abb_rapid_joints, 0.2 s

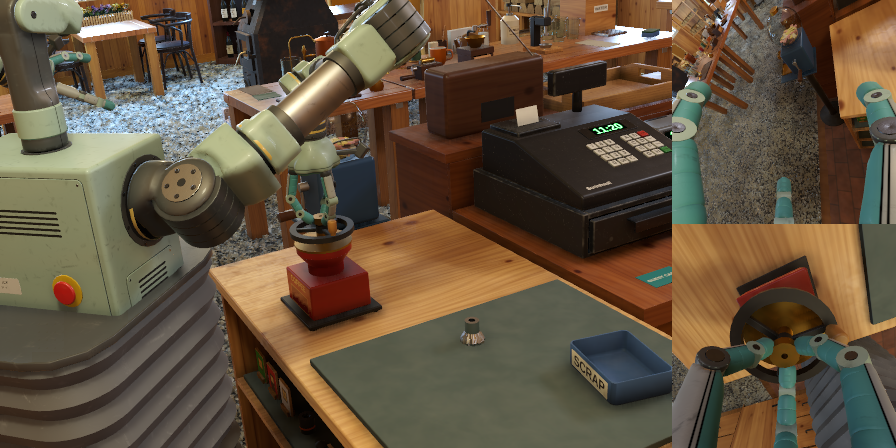R joints -50 142 46 116 -88 75 47, 435 -216 1070, 0 0 -100, -99 13 0, 22, tips 0 -19 146, 18 9 146, -13 12 145. L joints 96 68 -44 144 -130 104 -73, 419 240 1301, 82 -29 -50, -39 -91 -11, 142, tips 0 82 147, 71 -41 147, -71 -41 147. Torso joints 417. Base. Camera -832 -773 1590, 86 36 -36, 35 -93 -10
T_ROB_R: MoveAbsJ [-49.6,141.8,45.9,116.4,-88.2,75.1,47.0], vmax, fine, tool0;
T_ROB_R: g_MoveTo 22.1;
T_ROB_R: Set_thumb [0.0,-19.1,146.3];
T_ROB_R: Set_index [18.3,9.4,146.3];
T_ROB_R: Set_middle [-12.9,11.8,145.3];
T_ROB_L: MoveAbsJ [96.5,67.7,-43.7,143.9,-130.0,104.4,-72.6], vmax, fine, tool0;
T_ROB_L: g_MoveTo 142.1;
T_ROB_L: Set_thumb [0.0,82.0,146.6];
T_ROB_L: Set_index [71.1,-41.1,146.5];
T_ROB_L: Set_middle [-71.1,-41.0,146.5];
Set_torso [416.9];
Set_base [0.0,0.0,0.0];

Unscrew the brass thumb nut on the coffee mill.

T_ROB_R: MoveAbsJ [-49.7,141.8,45.9,116.5,-88.5,75.2,8.1], vmax, fine, tool0;
T_ROB_R: g_MoveTo 7.1;
T_ROB_R: Set_thumb [0.0,-1.4,137.4];
T_ROB_R: Set_index [-3.7,-6.6,132.3];
T_ROB_R: Set_middle [3.7,0.4,135.0];
T_ROB_L: MoveAbsJ [96.5,67.6,-43.8,143.8,-130.1,104.4,-72.6], vmax, fine, tool0;
